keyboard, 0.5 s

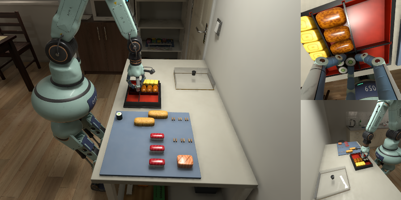R -76 588 863, 0 100 0, -73 0 -68, 25, tips 0 -21 145, 17 10 145, -17 10 145. Base. Camera 641, 0 62 79, 100 0 0

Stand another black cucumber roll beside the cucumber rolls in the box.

> z4 thumb 0 -7 2 index 9 5 3 middle -9 5 3
